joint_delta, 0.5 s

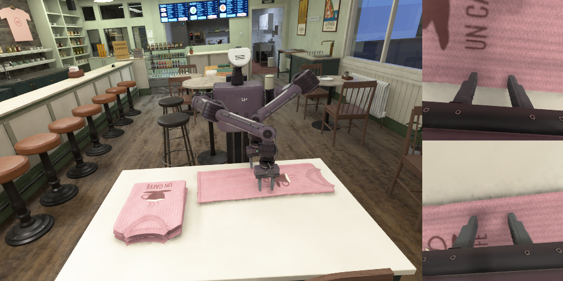R joints 98 -14 -113 60 -72 19 -20, 496 111 38, 0 0 -100, 9 -100 0, 48. L joints 122 18 -129 137 -50 2 24, 288 91 39, 0 0 -100, 10 -100 0, 48. Torso joints 665. Base. Camera 1468 -55 752, -91 -8 -42, -5 100 -7

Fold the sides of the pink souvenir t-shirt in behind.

R489495493489508497497500 L488496491490504490491500 B500500500
